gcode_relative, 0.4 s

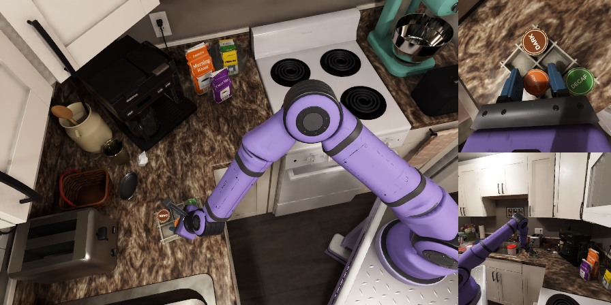R 875 249 54, 66 19 -73, 28 -96 1, 46. Camera 523 328 950, 35 -37 -86, -82 -57 -8

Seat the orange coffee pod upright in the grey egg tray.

G91 G1 X-0.4 Y-0.3 Z-0.2 A0.0 B0.0 C0.0 S55.8
